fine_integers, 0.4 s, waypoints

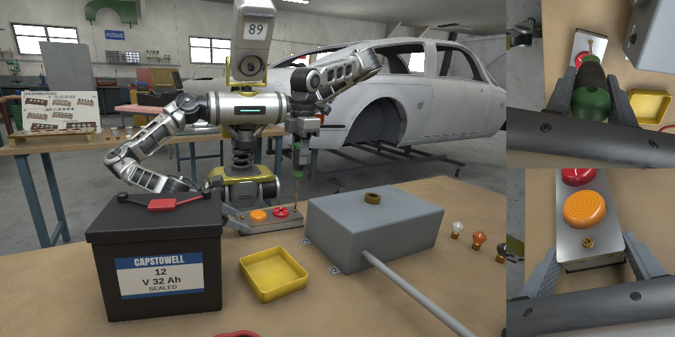R 416 -92 27, -6 84 -54, 100 7 0, 71. L 406 77 206, -1 1 -100, 100 8 0, 34. Base. Camera 1065 -221 426, -91 23 -34, 23 97 2
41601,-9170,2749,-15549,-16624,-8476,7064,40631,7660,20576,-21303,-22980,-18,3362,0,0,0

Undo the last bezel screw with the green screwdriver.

41612,-9176,2755,-15541,-16628,-8478,9364,40625,7812,21176,-21279,-23004,-2,127,-2,0,-2
